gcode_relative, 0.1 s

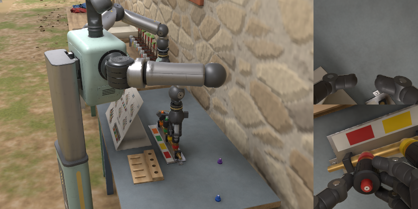R 373 -147 115, 0 -1 -100, 44 90 -1, 30, tips 0 -24 145, 23 17 145, 0 24 146, -23 18 146. L 559 345 198, 1 0 -100, 63 -77 1, 20, tips 0 20 129, 23 -102 129, 0 -18 130, -23 -102 129. Base. Camera -346 -1374 1006, 40 80 -45, 89 -45 0

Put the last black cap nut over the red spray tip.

T1 G91 G1 X-0.8 Y0.5 Z-0.2 A0.1 B0.2 C-10.9 S15.3
T1 M100 (middle) 0.0 1.4 0.1
T2 G91 G1 X0.0 Y0.0 Z0.0 A0.0 B0.0 C0.0 S20.2
